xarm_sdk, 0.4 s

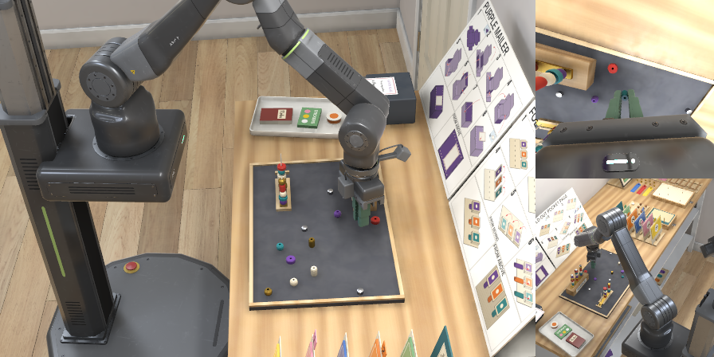R 596 -222 57, 0 0 -100, 45 -89 0, 12. Camera 597 -1517 1244, -11 76 -64, 99 9 -6
arm.set_servo_cartesian([595.7, -222.3, 57.1, -179.9, -0.2, 26.8])
arm.set_gripper_position(92)

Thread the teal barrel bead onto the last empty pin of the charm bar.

arm.set_servo_cartesian([529.0, -159.7, 92.5, -180.1, -0.1, 35.6])
arm.set_gripper_position(0)
